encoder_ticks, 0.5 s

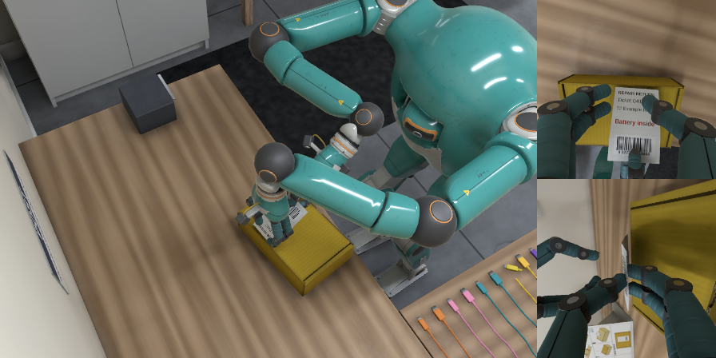R joints 113 36 -75 120 36 -97 -84, 527 53 146, 80 13 -58, -57 -11 -81, 0, tips 0 -7 145, 12 6 146, -12 7 146. L joints 117 41 -64 67 -92 101 -29, 617 84 153, 5 1 -100, 16 -99 0, 35, tips 0 26 145, 12 -25 147, -12 -25 147. Torso joints 383. Base. Camera 910 548 1199, -29 -46 -84, -86 51 2
3336,2457,1192,3419,2462,945,1094,0,0,-7,145,12,6,146,-12,7,146,3374,2516,1317,2811,998,3200,1713,35,0,26,145,12,-25,147,-12,-25,147,383,0,0,2048

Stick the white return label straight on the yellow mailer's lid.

3345,2401,1185,3383,2452,935,1106,0,0,3,140,12,-1,143,-12,1,144,3374,2516,1317,2812,998,3199,1713,35,0,27,146,12,-25,147,-12,-26,147,383,0,0,2048
